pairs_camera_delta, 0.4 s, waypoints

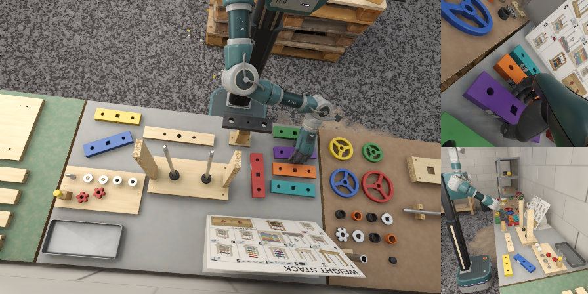R 318 22 1003, -27 33 90, 3 94 -34, 54, tips 15 12 125, 21 81 125, 4 81 126, -12 82 122, -27 84 109. Base. Camera 933, 10 -34 -93

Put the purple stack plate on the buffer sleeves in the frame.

position x=-1 y=+1 z=+4 rotation rx=-0.2 ry=+0.1 rz=+0.0 grip=-4 thumb thumb_x=+0 thumb_y=+3 thumb_z=+0 index index_x=+0 index_y=-3 index_z=+0 middle middle_x=+0 middle_y=-4 middle_z=+0 ring ring_x=+0 ring_y=-3 ring_z=+0 little little_x=+0 little_y=-1 little_z=+0 | base forward=+0 left=+0 turn_left=+0.0
